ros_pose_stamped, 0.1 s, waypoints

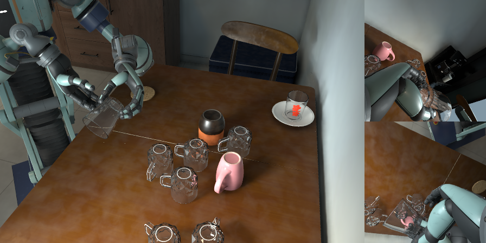R 560 151 259, 79 56 -25, -36 8 -93, 82, tips 15 -2 124, 21 95 126, 4 96 125, -13 96 122. L 603 191 249, 49 -83 -26, -79 -55 26, 51, tips 15 -14 124, 21 -79 125, 4 -81 126, -12 -73 121. Camera 1248 49 731, -68 36 -65, 47 88 -1
right_pose: {position: {x: 0.5600, y: 0.1511, z: 0.2595}, orientation: {x: -0.648, y: 0.455, z: -0.202, w: 0.577}}
right_gripper: {position: 0.0823}
right_thumb: {thumb_x: 0.0154, thumb_y: -0.0020, thumb_z: 0.1245}
right_index: {index_x: 0.0211, index_y: 0.0949, index_z: 0.1256}
right_middle: {middle_x: 0.0040, middle_y: 0.0956, middle_z: 0.1252}
right_ring: {ring_x: -0.0126, ring_y: 0.0960, ring_z: 0.1218}
left_pose: {position: {x: 0.6025, y: 0.1909, z: 0.2486}, orientation: {x: 0.736, y: -0.295, z: 0.483, w: 0.371}}
left_gripper: {position: 0.0511}
left_thumb: {thumb_x: 0.0149, thumb_y: -0.0138, thumb_z: 0.1243}
left_index: {index_x: 0.0208, index_y: -0.0792, index_z: 0.1254}
left_middle: {middle_x: 0.0041, middle_y: -0.0806, middle_z: 0.1256}
left_ring: {ring_x: -0.0124, ring_y: -0.0734, ring_z: 0.1215}

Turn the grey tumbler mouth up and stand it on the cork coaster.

right_pose: {position: {x: 0.5849, y: 0.1663, z: 0.2495}, orientation: {x: -0.651, y: 0.450, z: -0.207, w: 0.575}}
right_gripper: {position: 0.0816}
right_thumb: {thumb_x: 0.0153, thumb_y: -0.0022, thumb_z: 0.1244}
right_index: {index_x: 0.0211, index_y: 0.0956, index_z: 0.1256}
right_middle: {middle_x: 0.0040, middle_y: 0.0954, middle_z: 0.1252}
left_pose: {position: {x: 0.6025, y: 0.1911, z: 0.2486}, orientation: {x: 0.736, y: -0.295, z: 0.484, w: 0.371}}
left_gripper: {position: 0.0354}
left_thumb: {thumb_x: 0.0169, thumb_y: -0.0447, thumb_z: 0.1173}
left_index: {index_x: 0.0200, index_y: -0.0610, index_z: 0.1224}
left_middle: {middle_x: 0.0044, middle_y: -0.0703, middle_z: 0.1234}
left_ring: {ring_x: -0.0125, ring_y: -0.0705, ring_z: 0.1216}
